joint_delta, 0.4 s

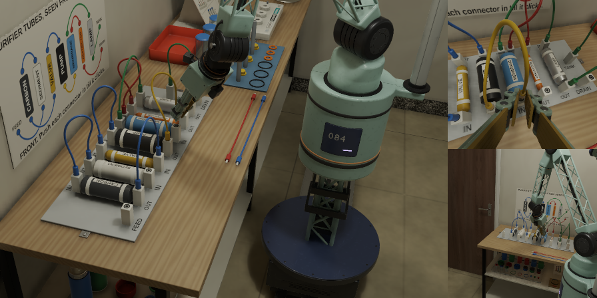R joints 40 32 135 -84 31 154, 357 -503 124, -23 -48 -85, -91 41 1, 13. Torso joints 155. Base. Camera 1765 -29 1075, -79 -18 -59, -26 96 5

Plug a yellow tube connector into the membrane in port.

R501508507461495545487
